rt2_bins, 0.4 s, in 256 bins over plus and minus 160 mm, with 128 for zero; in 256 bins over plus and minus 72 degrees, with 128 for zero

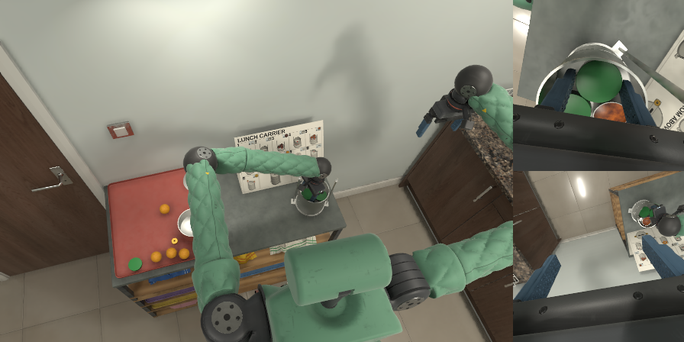R 472 -510 695, 0 0 -100, 0 100 0, 110. L 602 -216 128, -3 11 -99, 97 23 0, 60. Base. Camera -71 227 1611, 49 -14 -86, -23 -97 3

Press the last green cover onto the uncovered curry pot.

0 128 128 128 128 128 128 0 128 128 151 128 128 128 117 128 128 128
